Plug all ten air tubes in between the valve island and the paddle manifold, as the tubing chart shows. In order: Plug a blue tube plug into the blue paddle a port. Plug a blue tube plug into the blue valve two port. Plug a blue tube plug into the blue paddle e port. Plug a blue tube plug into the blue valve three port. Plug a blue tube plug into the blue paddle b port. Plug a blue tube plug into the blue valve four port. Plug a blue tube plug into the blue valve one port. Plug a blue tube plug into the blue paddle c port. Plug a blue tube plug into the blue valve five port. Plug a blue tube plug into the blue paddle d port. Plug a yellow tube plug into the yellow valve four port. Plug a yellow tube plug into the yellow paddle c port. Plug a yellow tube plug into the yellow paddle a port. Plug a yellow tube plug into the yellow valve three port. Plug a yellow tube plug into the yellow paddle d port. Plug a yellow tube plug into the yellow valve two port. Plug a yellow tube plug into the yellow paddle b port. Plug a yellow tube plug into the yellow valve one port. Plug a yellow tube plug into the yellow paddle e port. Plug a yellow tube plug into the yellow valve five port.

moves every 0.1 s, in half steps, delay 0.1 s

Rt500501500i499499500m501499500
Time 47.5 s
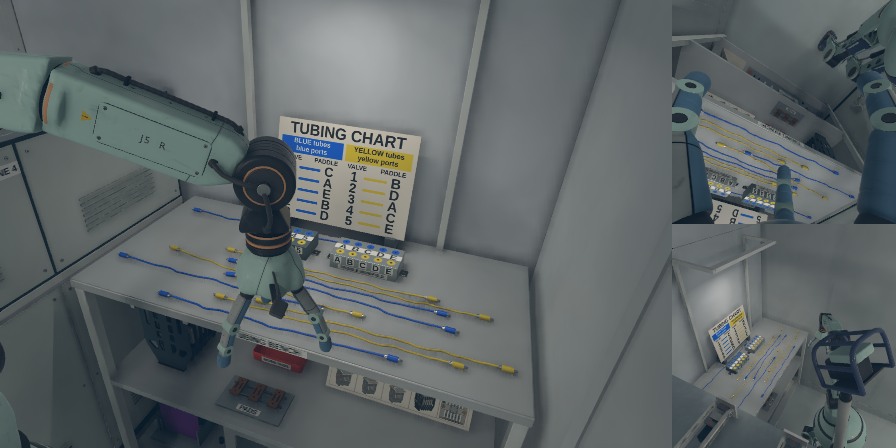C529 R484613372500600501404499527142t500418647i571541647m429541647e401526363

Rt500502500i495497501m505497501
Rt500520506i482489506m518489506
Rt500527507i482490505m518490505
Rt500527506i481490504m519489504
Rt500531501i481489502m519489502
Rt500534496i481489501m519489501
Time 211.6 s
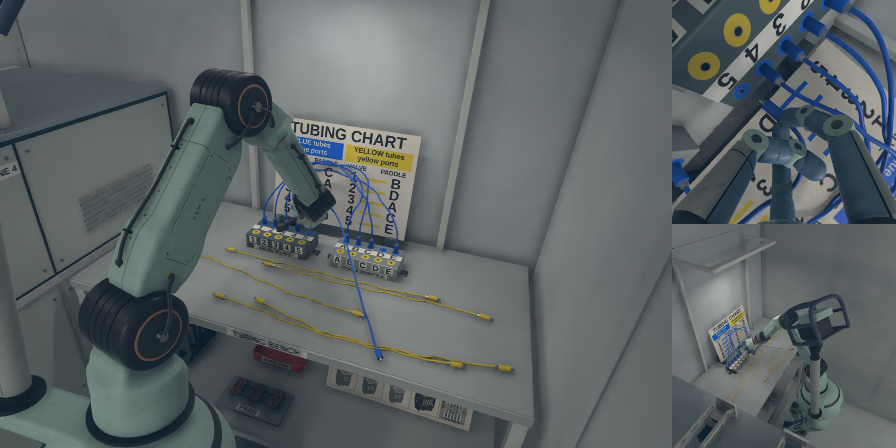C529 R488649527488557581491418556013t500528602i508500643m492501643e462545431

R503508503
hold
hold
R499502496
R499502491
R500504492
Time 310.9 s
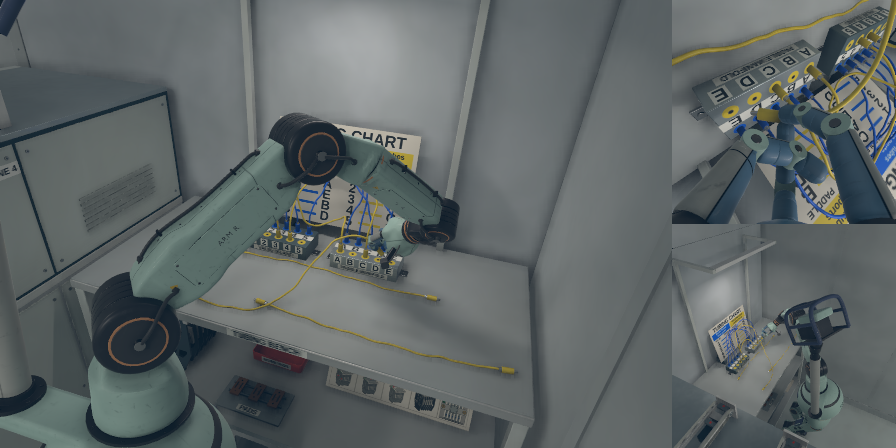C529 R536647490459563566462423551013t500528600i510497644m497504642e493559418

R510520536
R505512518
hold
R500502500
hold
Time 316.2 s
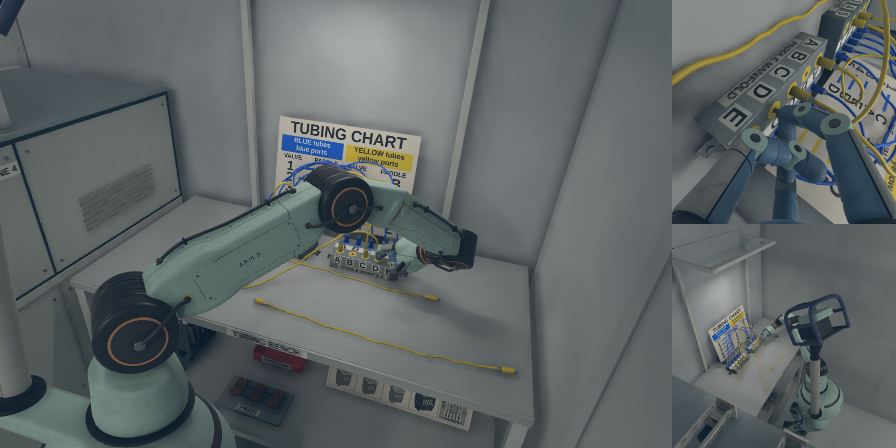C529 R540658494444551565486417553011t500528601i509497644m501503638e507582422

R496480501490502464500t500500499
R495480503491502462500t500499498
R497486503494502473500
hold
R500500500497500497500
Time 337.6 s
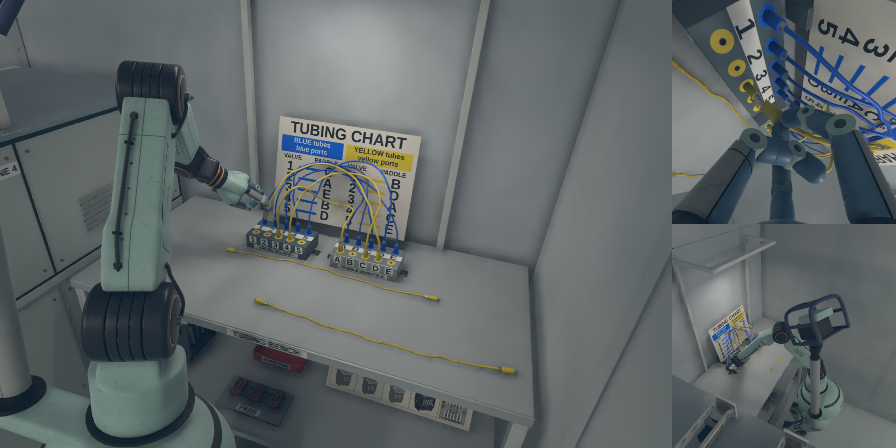C529 R459643522573563529558422525013t500527600i508501642m492500642e427545439

R502544507508506494500
R503522503
hold
R500500500
hold
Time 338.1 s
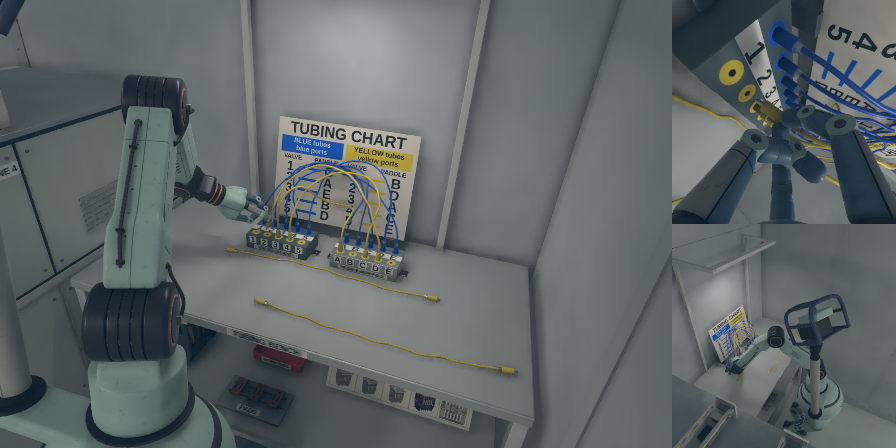C529 R459651523577557529555418517013t500527600i508501642m492500642e425552446

hold
hold
hold
hold
hold
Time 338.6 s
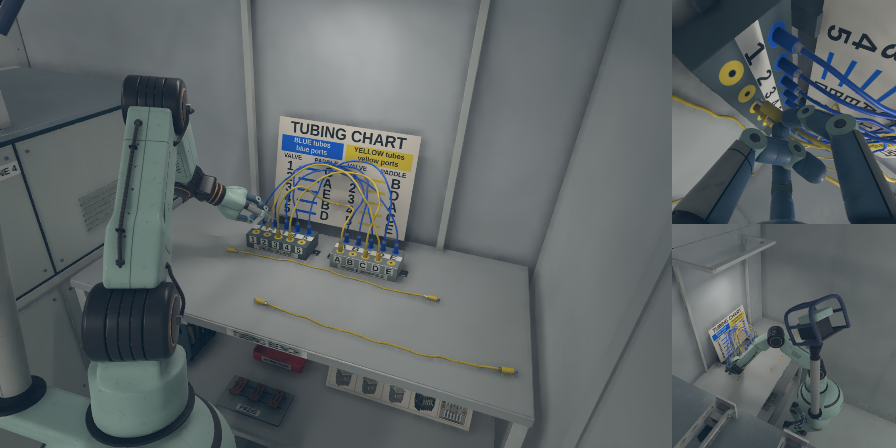C529 R459651523576557529555418517013t500527600i508501642m492500642e425552446

hold
hold
hold
R501508498
R501514496
R501514496
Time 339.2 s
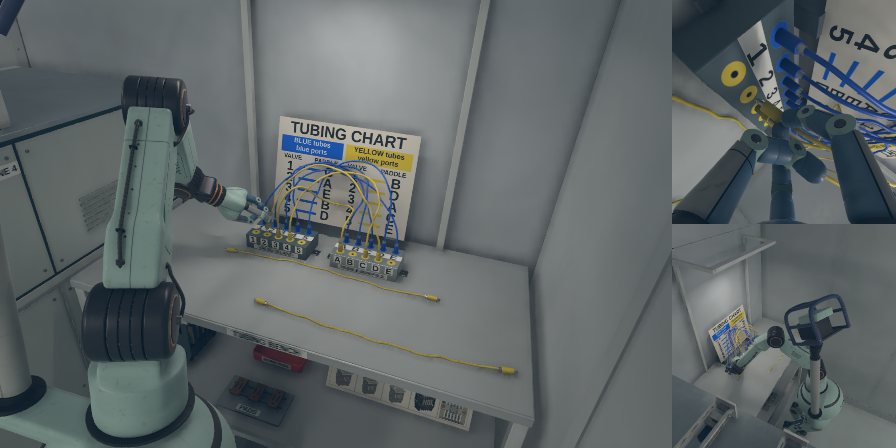C529 R459652523577557529555418517013t500527600i508501642m492500642e425552446

R501512498
R500510500
R500510500
R494506500498500499500
R490502499494500498500
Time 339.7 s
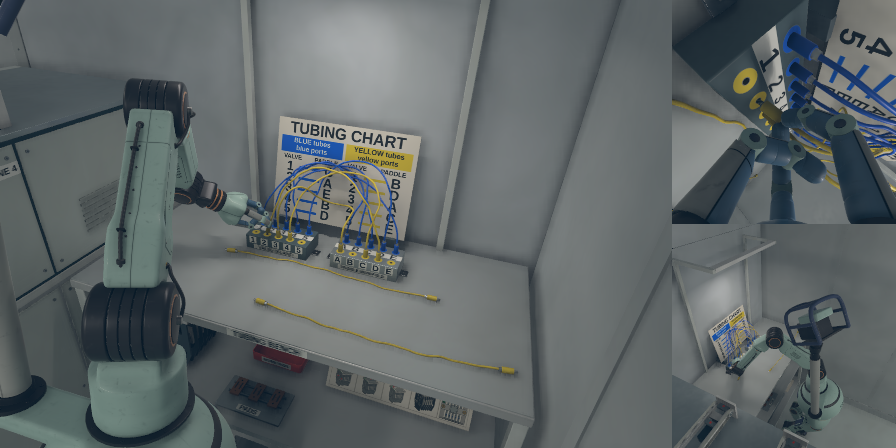C529 R460655522577557529555418517013t500527600i508501642m492501642e425554448

R488500498492500498500
R487500500492500498500
hold
hold
hold
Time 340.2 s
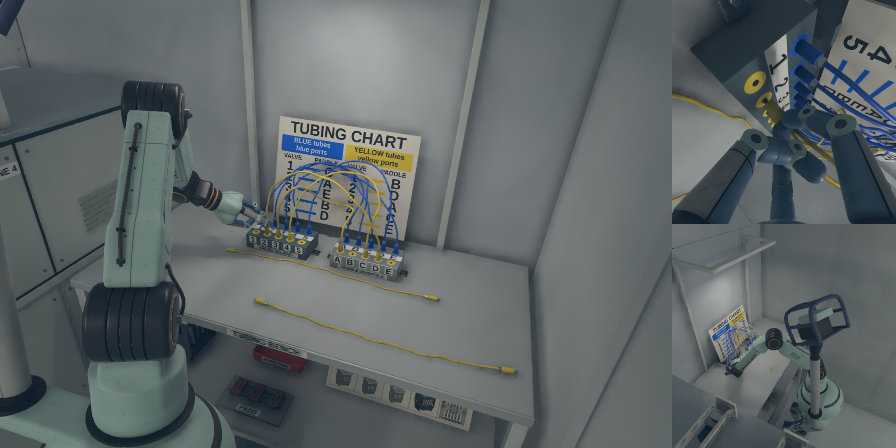C529 R457655522578557526553418521013t500527600i508502642m492501643e423555448

hold
hold
hold
hold
hold
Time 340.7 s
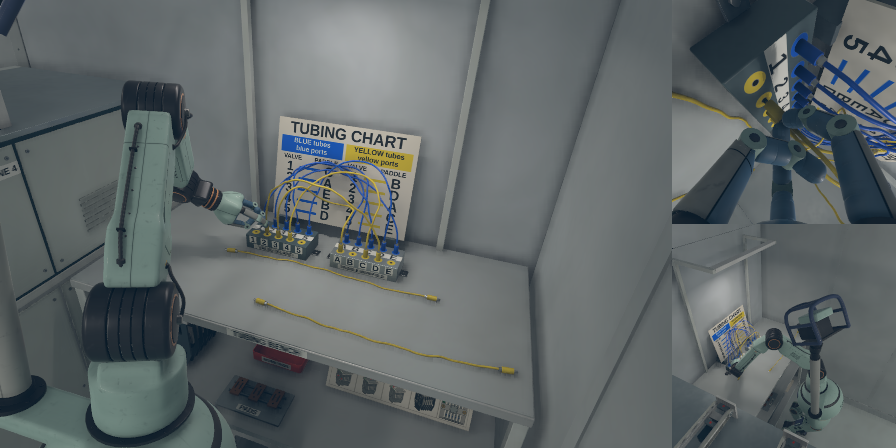C529 R457655522578557526553418521013t500527600i508502642m492501643e423555448

hold
R500502500
R502504501
R500510500
R498514499
R498518499
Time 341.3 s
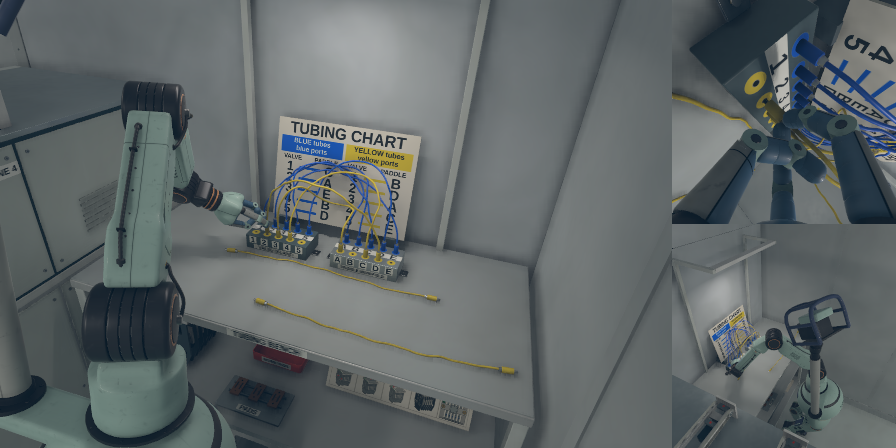C529 R457656522578557526553418521014t500527600i508504642m492503643e423556449

R498522499
R500522500t500501501m512494492
R500518500t500501502i487493492
R502514501
R504510501i488491491m513491492
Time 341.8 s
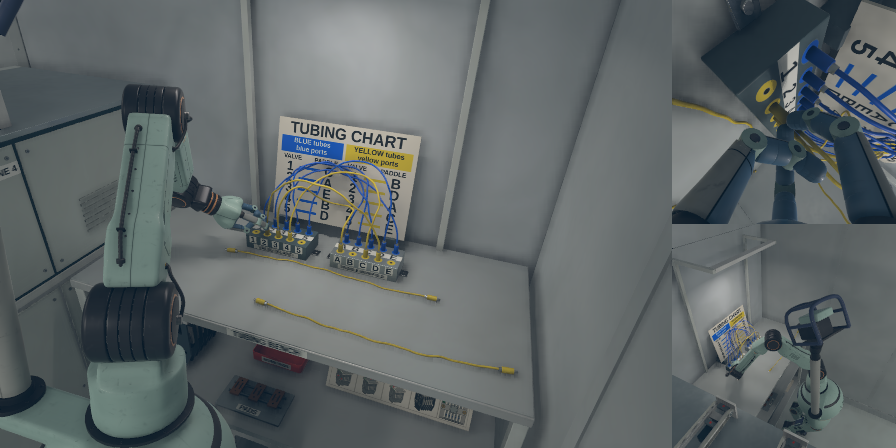C529 R456658522578557526553418521017t500528601i508507643m492507644e422557450

R506498502t500500498
R506488502
R504488501
hold
hold
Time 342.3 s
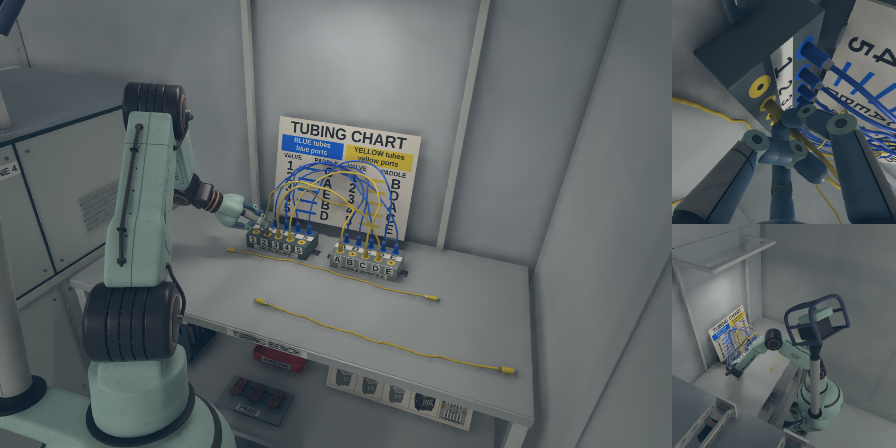C529 R457656522578557526553418521014t500528600i509501642m493499642e423556449

hold
hold
Rt500500502i507504499m492505500
hold
Rt500500502i507504499m493505499
Rt500500499i510507503m489508503
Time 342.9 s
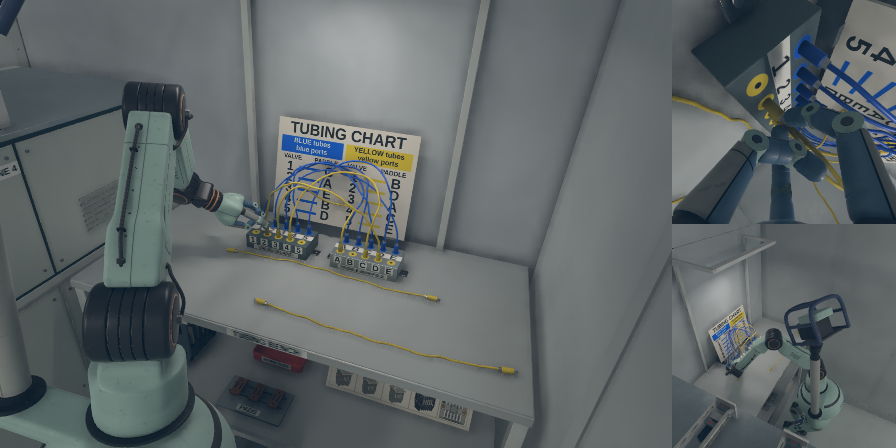C529 R457656522578557526553418521020t500528602i513503640m488502642e423555449

Rt500499498i505506505m494506504
Ri500504504m498505504
Ri497501503m501502503
Ri498501502
Rt500500501m502500501
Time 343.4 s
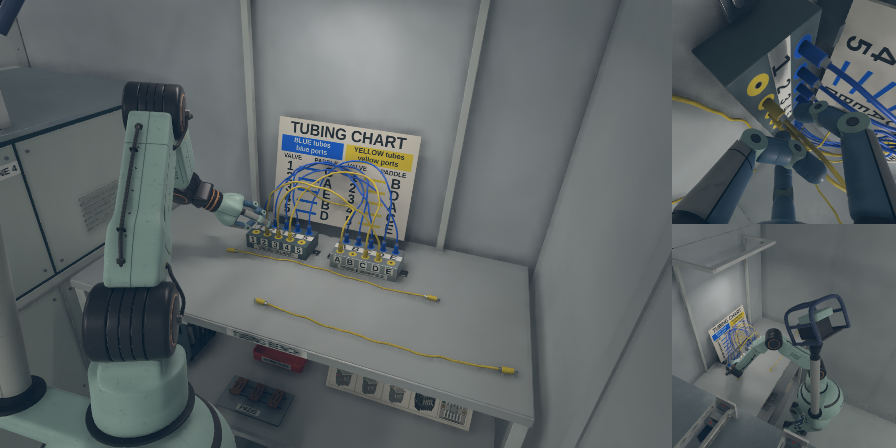C529 R457656522578557526553418521028t500527600i517509645m482509646e423555449

Rt500501501i500501501
Rt500501502
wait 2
R498494499
R494486498
R487482496
R478482491
R464482487
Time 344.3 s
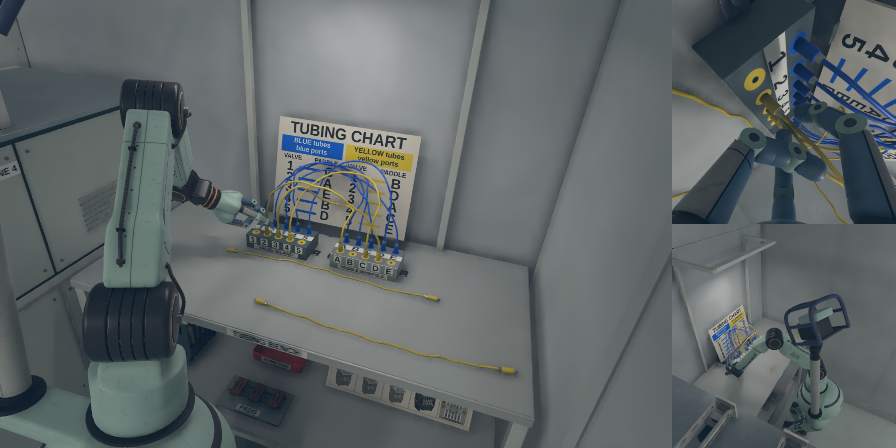C529 R455653521577558526554418521029t500528602i517510646m484509647e422553447

R453482483
R446484479
R444486472498500499500
R455482448492494498500
R472482422482486497500
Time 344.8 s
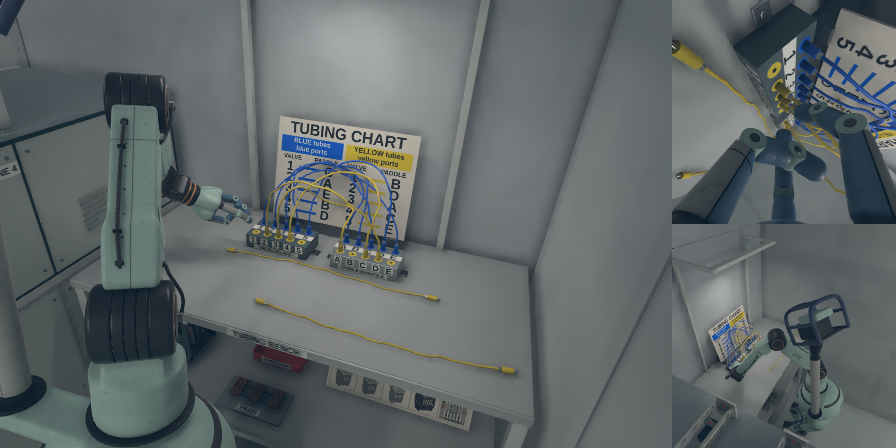C529 R442648515578557526553418523029t500529602i517510646m484509647e416548441

R509490404461476490500
R546500399442464484500
R575506408430460483500
R589508421426460483500
R599512430423460486500
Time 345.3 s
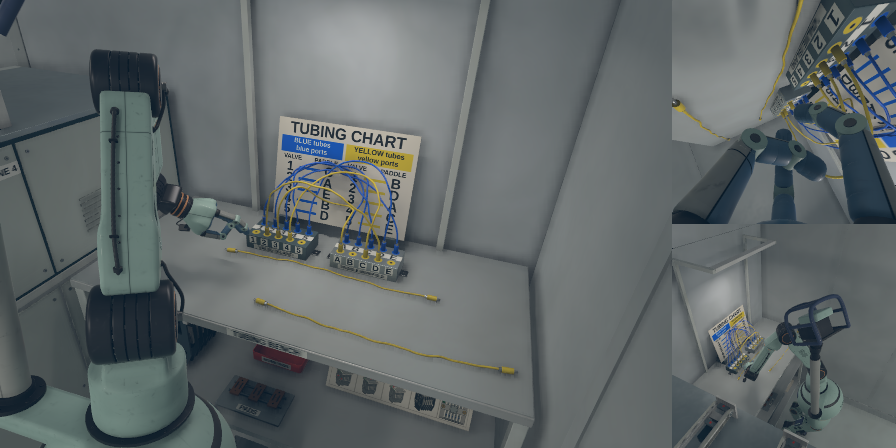C529 R449647492577559524533431565029t500529602i517510646m484509647e421539431

R603512438422458488500
R605510445424458489500
R605510453425458491500
R610512457422456495500
R612510462425456498500
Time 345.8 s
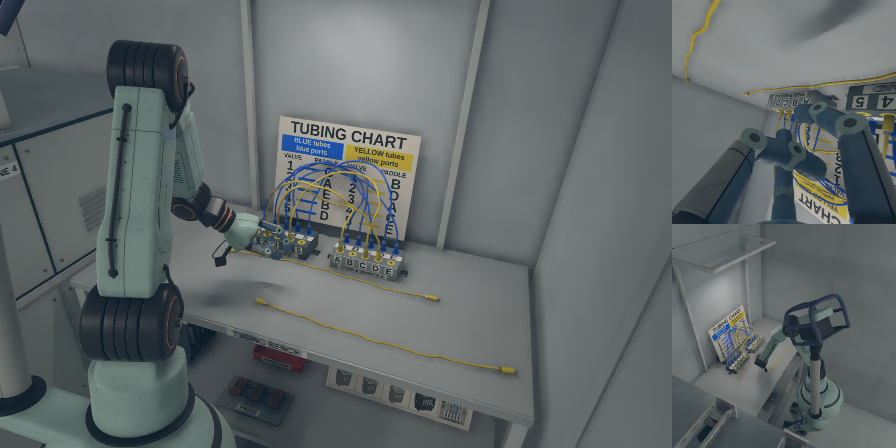C529 R477650475577563511492493599028t500528602i517510646m484509647e434535425

R613510466427456498500
R618510470427454500500
R618510476432454502500
R622510483437454501500
R621512494441458501500
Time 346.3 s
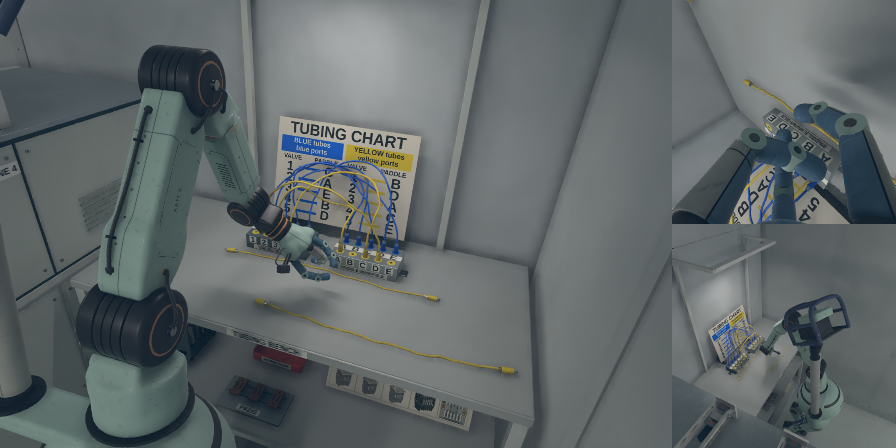C529 R509653466575566499453555569029t500529602i517510646m484509647e447537425

R623512502446458500500
R620512512454462498500
R613514520463466499500
R597518526473474498500
R576520524482482497500
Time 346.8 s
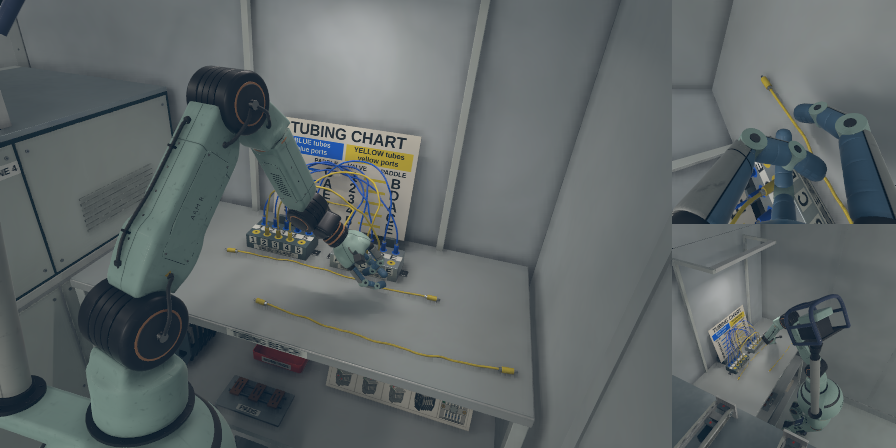C529 R544657468575565495435575512029t500529602i517510646m484509647e465547431

R555524517490490497500
R536524511
R517516505
hold
hold
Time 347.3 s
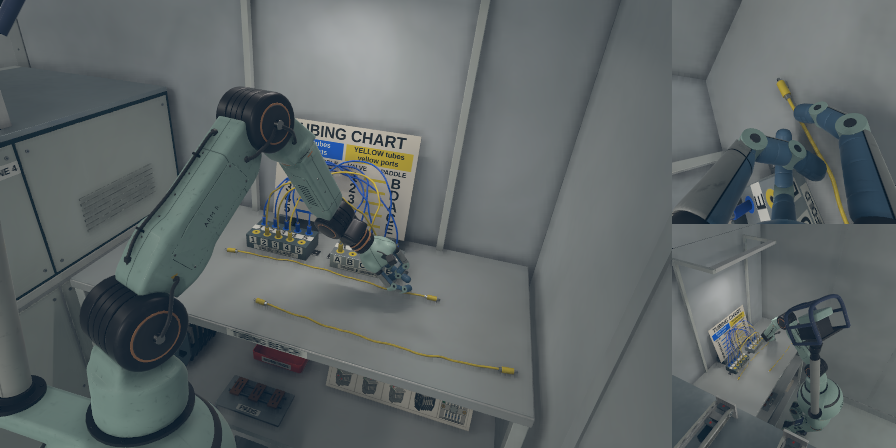C529 R555662471576564496436577503028t500528602i517510646m484509647e471553435

hold
R513502500
R527506500
R536512499
R539516497
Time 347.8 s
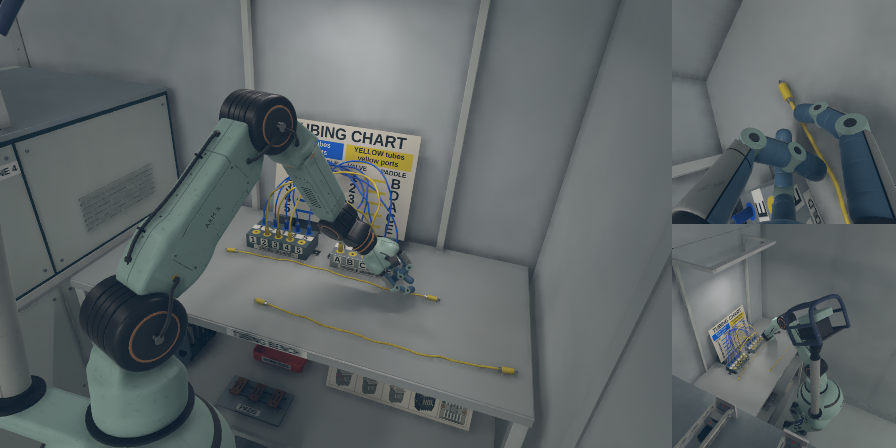C529 R558663471577564496436577504029t500529602i517510646m484509647e473554435

R537518497
R530520497
R520522498
R511524497
R506520500
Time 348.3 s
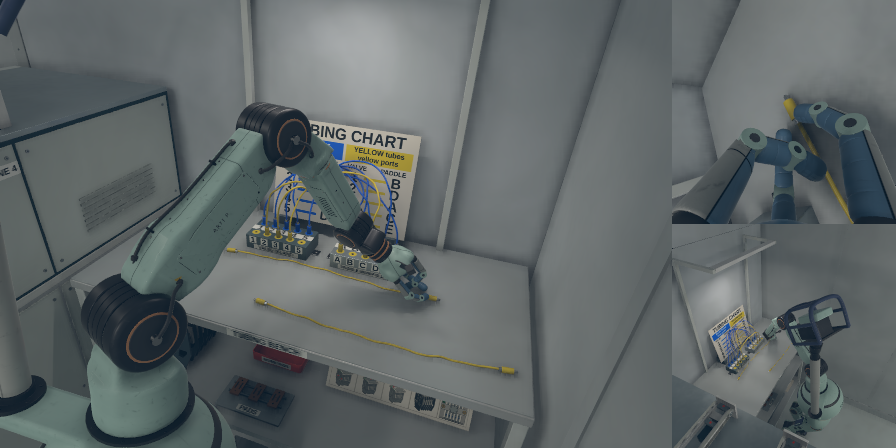C529 R566668471577564496436577504029t500529602i517510646m484509647e479560436

R502516501
R500510500
Ri499502501m499503500
Ri499505502m499506501
Ri499508503m498508501
Ri500511503m498510502
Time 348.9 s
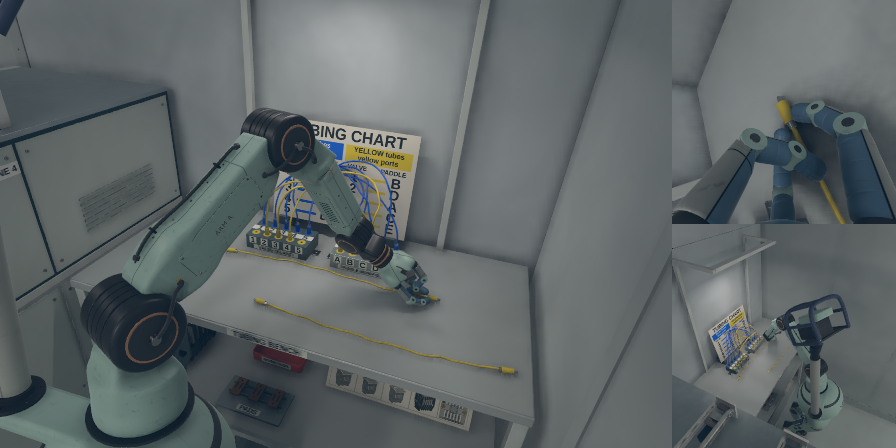C529 R567671471577564496436577504026t500529602i516507646m484507646e480562437

Ri489501500m510500500
Ri483494491m516494493
Rm515494493
Ri490497493m509499495
Ri493500497m507502497
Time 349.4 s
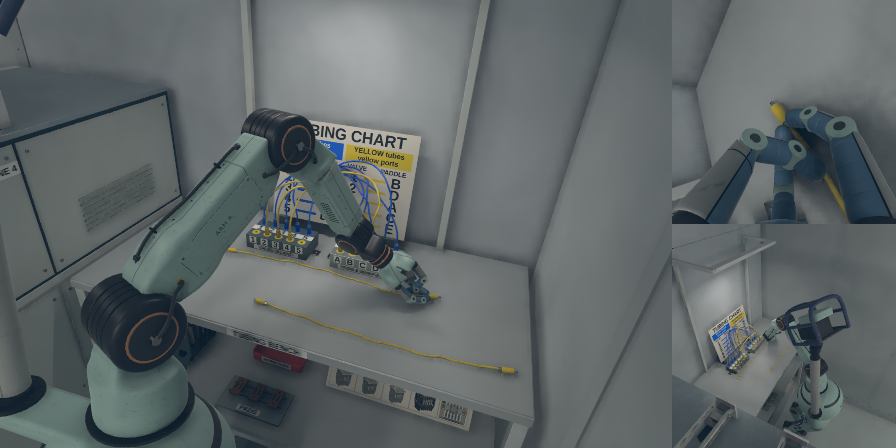C529 R567672471577564496436577504017t500528602i508504644m489505645e480563437

hold
Rt500500499
hold
hold
hold
Ri485492490m515492490
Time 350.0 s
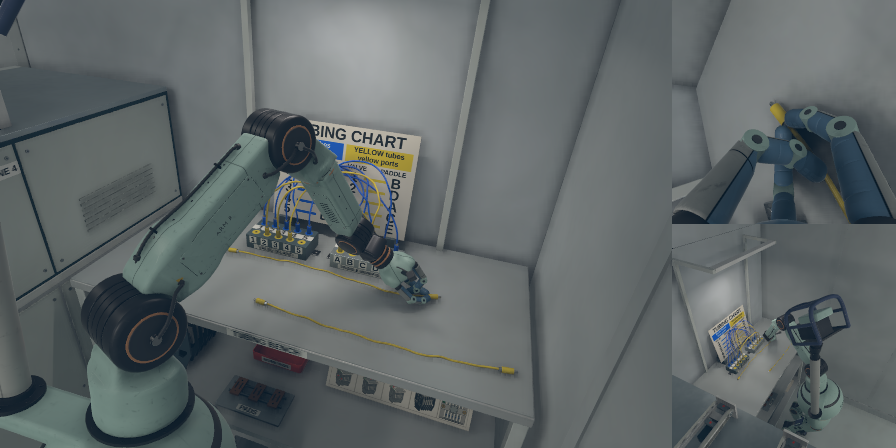C529 R567672471577564496436577504018t500528601i509505644m489505644e480563437

hold
Rt500500501
Ri486497492m515498492
Ri486499492m514500493
hold
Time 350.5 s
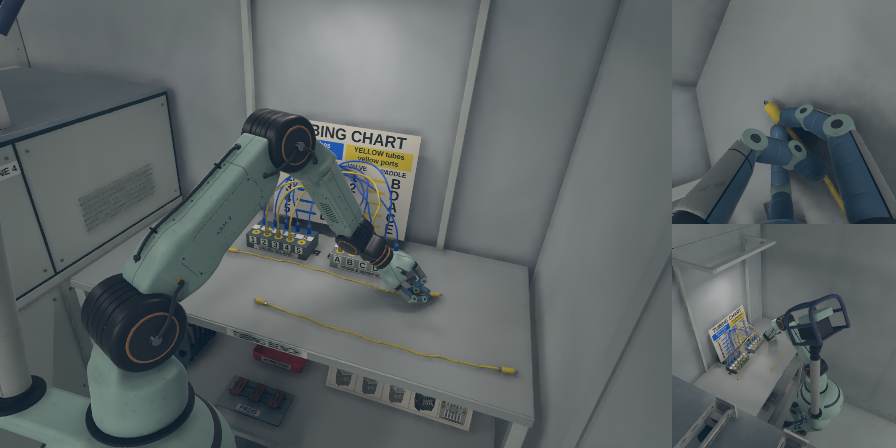C529 R567672471577564496436577504015t500528602i508500643m489500643e480563437

Rt500500498
hold
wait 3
R495478494
R488458486501502503500
R471450466507518511500
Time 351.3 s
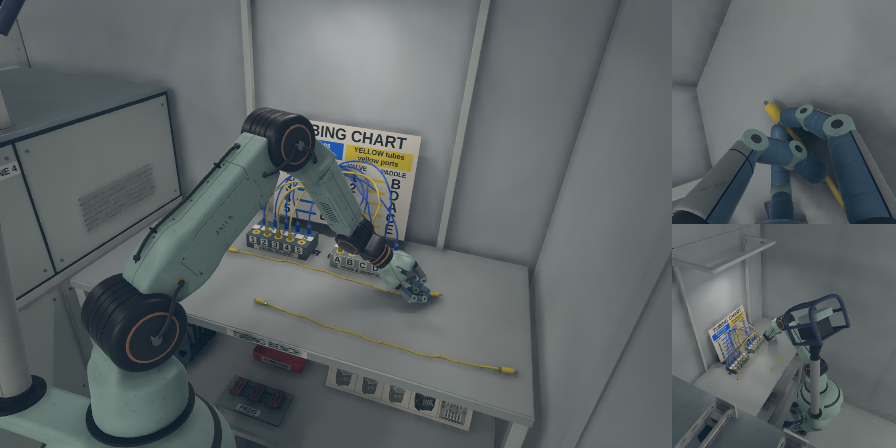C529 R567670470577564496436577504015t500528600i508500643m490501643e479561436

R453452448516536522500
R441460446524546530500
R437472453531550537500
R434478463536550538500
R437480474541546538500
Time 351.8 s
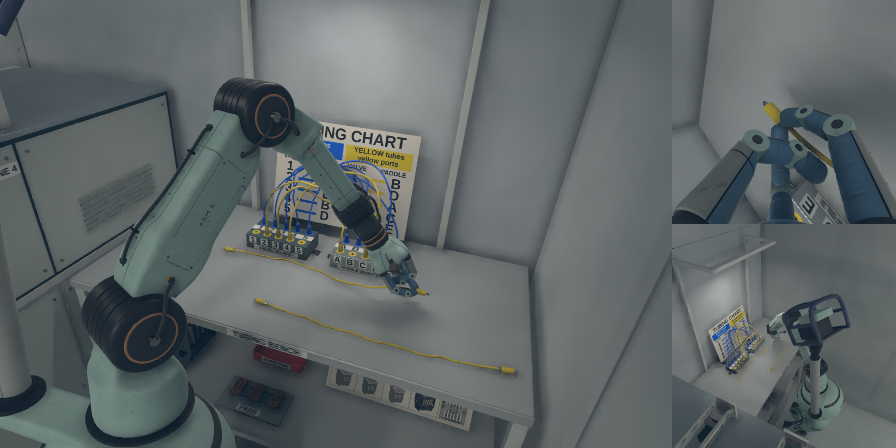C529 R553659458558580487428558538015t500528600i508500643m490501643e471546426

R438480485547546538500
R439480496549546536500
R440480504550544534500
R444482512549542530500
R448482519549542530500
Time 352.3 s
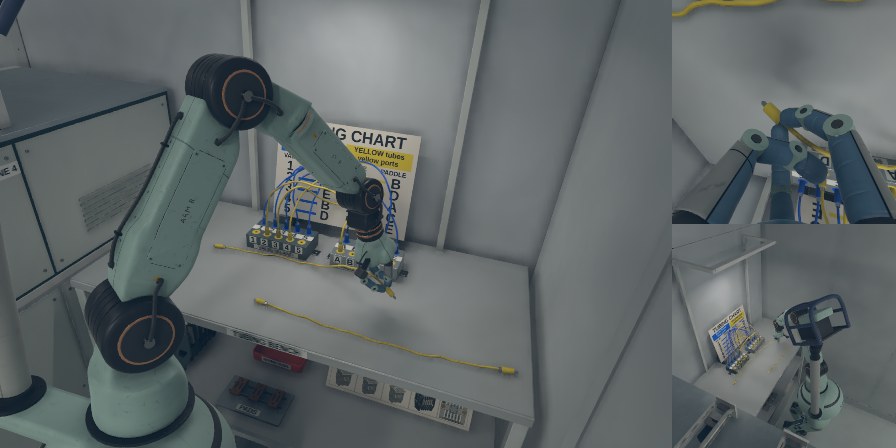C529 R535654455527596508443509582015t500528600i508500642m490501643e464536413

R452482527549540530500
R455482536550540528500
R459484544548540527500
R466486550549538526500
R474488557547536523500
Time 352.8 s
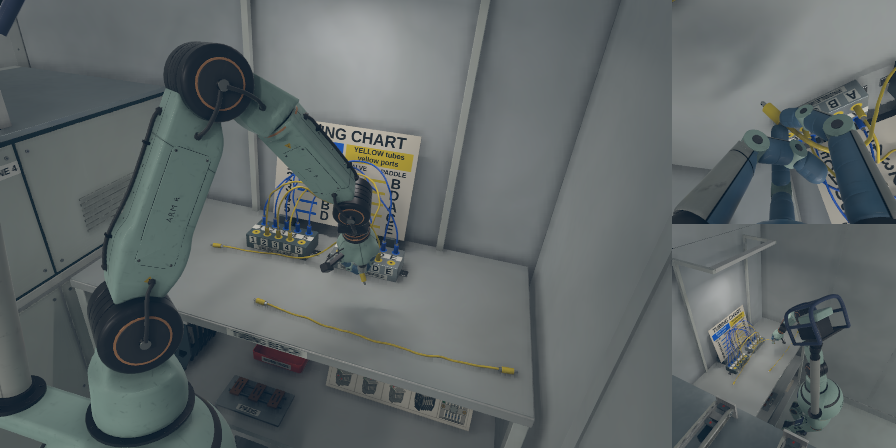C529 R522649464513589544482459589015t500528600i508500642m490501643e460532407

R480490565547536519500
R486494571545536516500
R494500580540536512500
R499506584536532507500
R506514583527528502500
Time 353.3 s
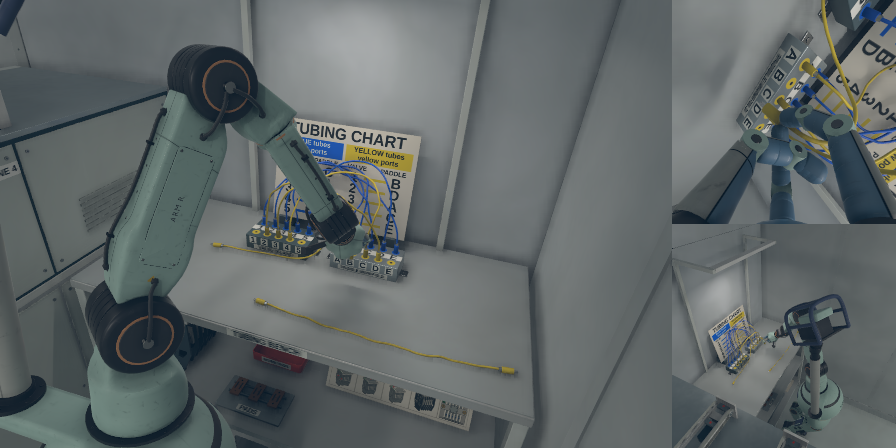C529 R517646486521566572522425562015t500528600i508500642m490501643e462535414

R512518577518522501500
R513518560510512501500
R512516543504504499500
R506510523
hold
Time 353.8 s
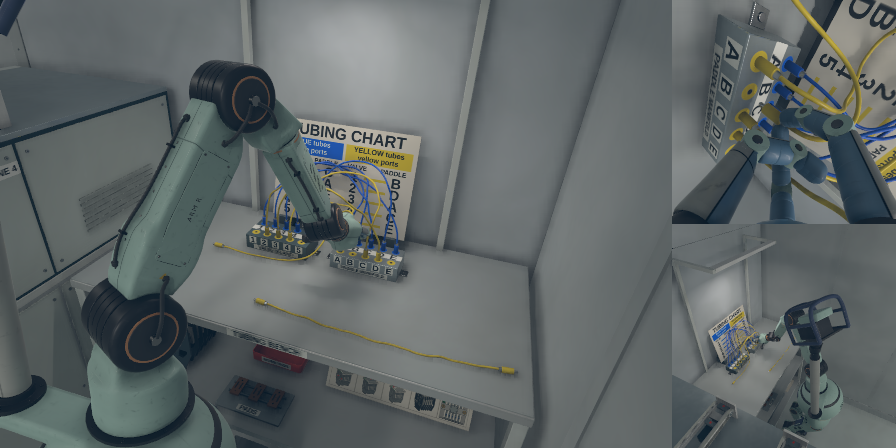C529 R520650501531558575530419550015t500528600i508500642m490501643e465541422

hold
hold
R502500501
hold
R500500500
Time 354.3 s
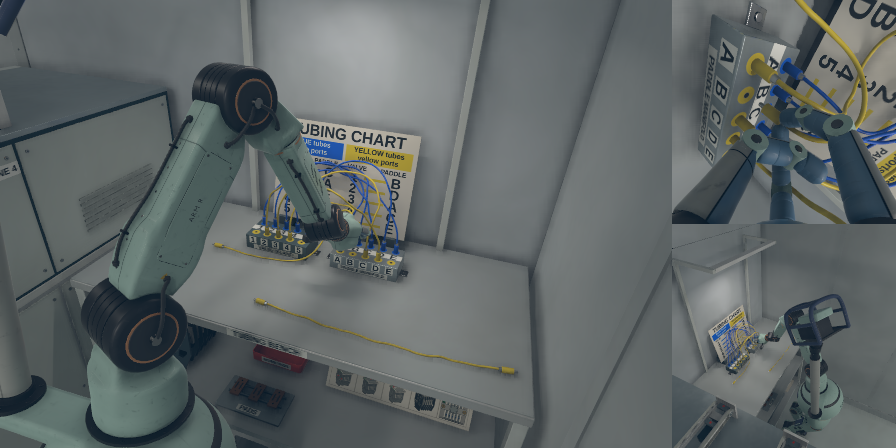C529 R520650502531558576530419550015t500528600i508500642m490501643e465541423

hold
hold
R497502497502500501500
R496506492
R496510492501500503500
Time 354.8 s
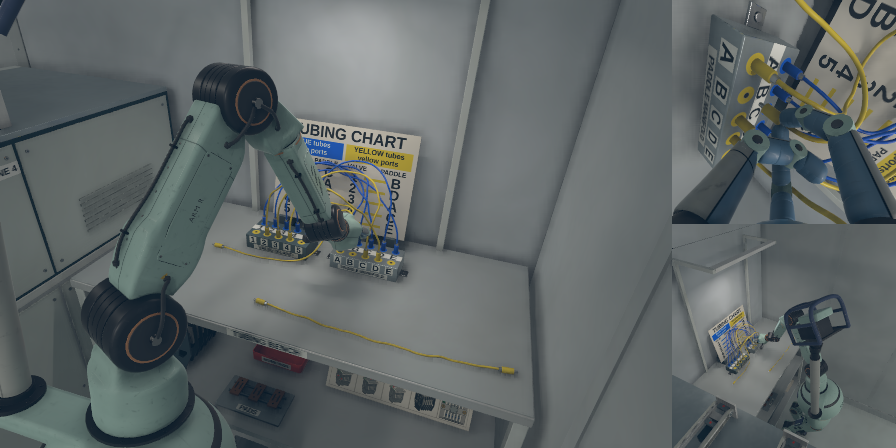C529 R520650502531557576530418550015t500528600i508500642m490501643e465541423

R497512495
R499512497
R498512499
R498512499
R499512497
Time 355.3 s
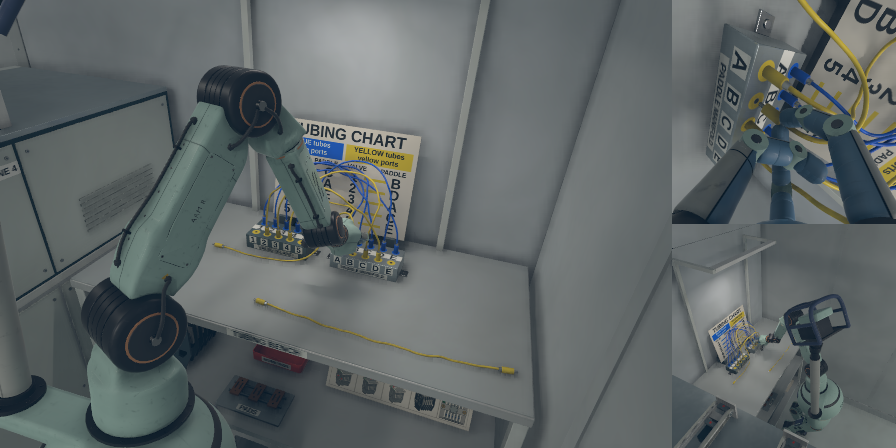C529 R519653501530557576531418549015t500528600i508500642m490501643e467543424

hold
R500502500
hold
hold
hold
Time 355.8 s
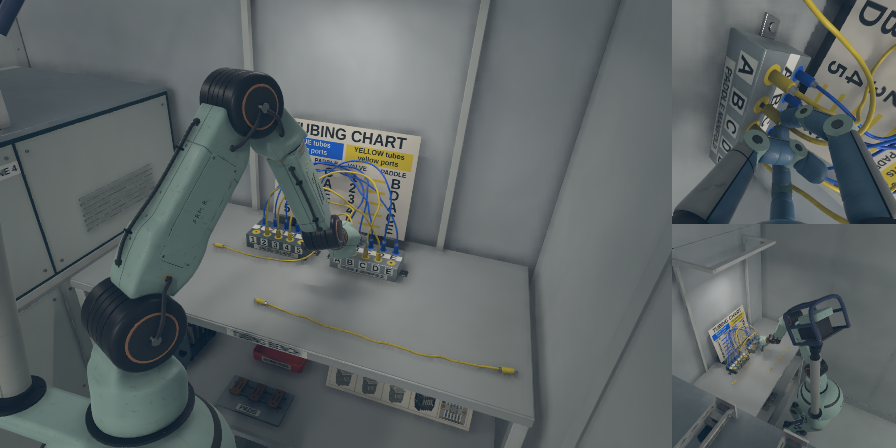C529 R519655501530557576531418549015t500528600i508500642m490502643e468543425

R500504500
R502506501
R502510501
R501514498
R499518497
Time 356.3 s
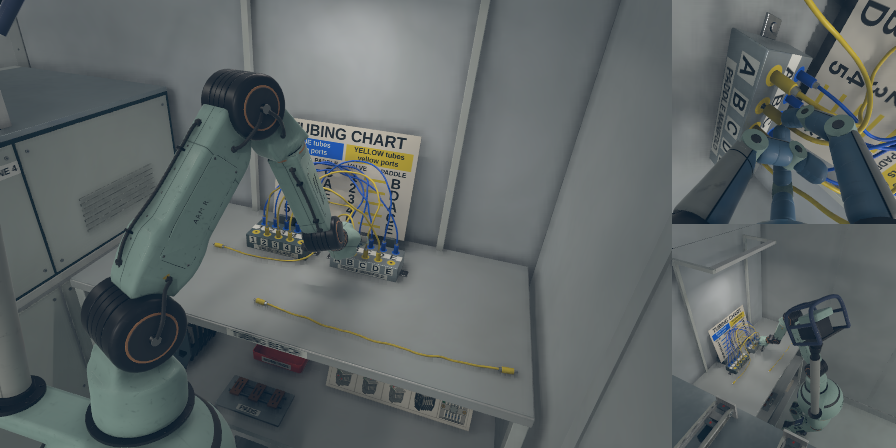C529 R520655501530557577530418549015t500528600i508501643m490503643e468544425

R499520497
R500520500
R499518502
Rt500499499
R499510502
